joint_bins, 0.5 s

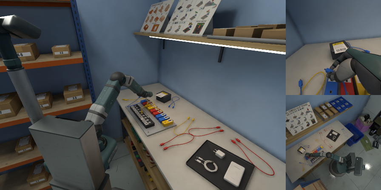R joints 12 47 86 -8 67, 801 -123 90, 62 43 -65, 50 -86 -9, 2, tips 15 34 124, 16 59 126, 6 44 65. Torso joints 603. Base. Camera -438 -438 742, 86 25 -45, 26 -96 -3

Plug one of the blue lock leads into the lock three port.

127 127 101 168 59 1 128 128 128 128 128 128 128 128 128 128 128 128 128
